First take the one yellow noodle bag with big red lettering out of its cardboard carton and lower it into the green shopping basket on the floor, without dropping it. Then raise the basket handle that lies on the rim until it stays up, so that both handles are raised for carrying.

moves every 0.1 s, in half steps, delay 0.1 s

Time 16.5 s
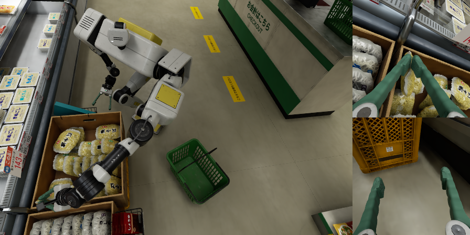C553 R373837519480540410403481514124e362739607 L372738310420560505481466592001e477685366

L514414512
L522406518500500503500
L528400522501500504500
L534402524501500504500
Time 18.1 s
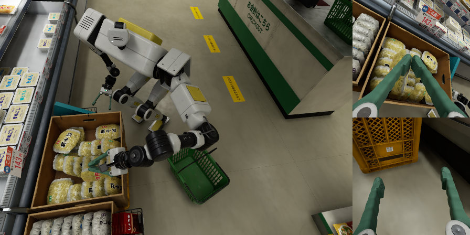C553 R373837519480539410403481514124e362739607 L434700334419558507479460589001e552685367

L604504534507504499500
L604504534507502499500
L603506535506502498500
L600510535506502498500
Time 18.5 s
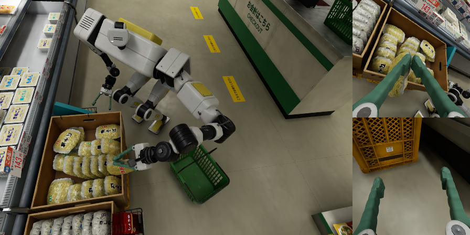C553 R373837519480539410403481514124e362739607 L457701342419558510480457588000e572682379

L598520536507502497500
L595532542508504494500
L583548546507504489500
L573562549507502487500
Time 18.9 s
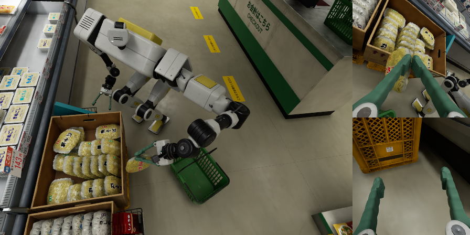C553 R373837519480539410403481514124e362739607 L477708351423562514479454586001e588673395

L561572551507502487500
L554580551507504484500
L546586551506504482500
L540590550506504482500e508488517
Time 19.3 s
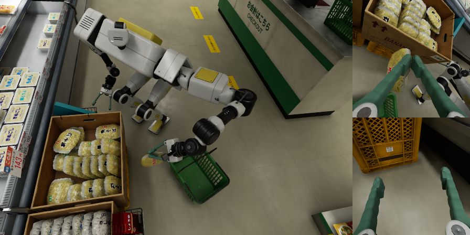C553 R373837519480540410403481514124e362739607 L489726362430569519475452584001e594665405

L539588551508504481500e503494507
L539588551507504479500e504496505
L541590551507504479500e501496502
L540588550505504481500e499498498
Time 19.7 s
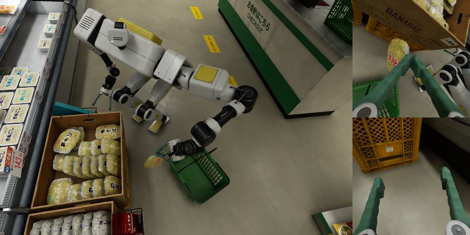C553 R373837519480540410403481514124e362739607 L499748375443578525470452582000e595664407

L540588550508502481500e498506494
L539586551506502482500
R500500500 L541586551505504481500
L547580552504504479500
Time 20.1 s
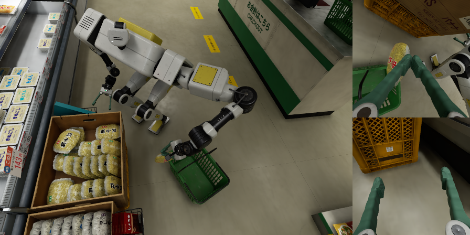C553 R373837519480540410403481514124e362739607 L506765385453583529466452581000e594665405

L558574553501500479500
L568562556498498478500
L578548555497498480500
L585538555494498479500e512464531
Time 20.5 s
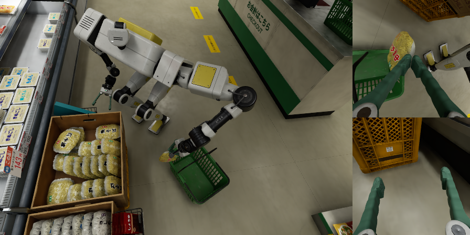C553 R373837519480540410403481514124e362739607 L521779397466590529459459581001e595661407

L589530554491496479500e513458538
L591524555491496479500e509454537
L591522555492496481500e503456533
L588522552492496481500e503460529
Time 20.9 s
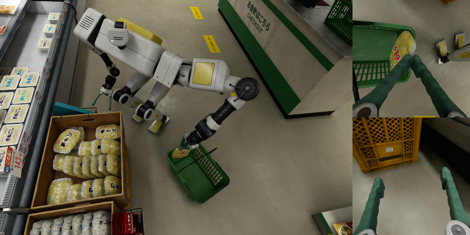C553 R373837519480539410403481514124e363739607 L541785409480595522451471582001e597652415

L575518542492496483500e500470523
L556514532494498487500e501480514
L532508518e501492507
L511502507500500497500
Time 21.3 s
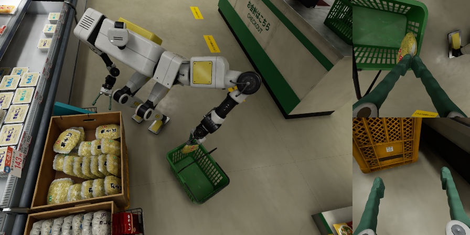C553 R373837519480540410403481514124e362739607 L553789416488598517447479582001e597647418

hold
hold
hold
hold
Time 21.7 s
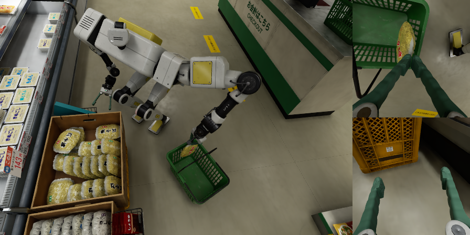C553 R373837519480540410403481514124e362739607 L553789416489598518447479582001e597648418

hold
hold
hold
hold
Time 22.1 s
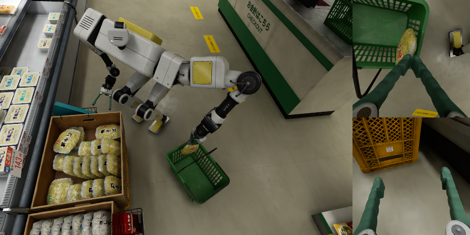C553 R373837519480540410403481514124e362739607 L553789416489598518447479582001e597648418

L502526499493500498500
L503556497487500493500
L505580493480500491500
L507592492477500490500
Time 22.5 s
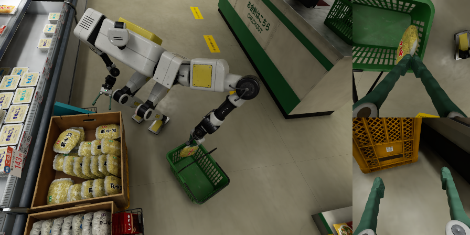C553 R373837519480540410403481514124e362739607 L554800415492599509447488584000e597656413

L508598494474500490500
L508600494473500488500
L508602494473498488500
L509600495476500489500
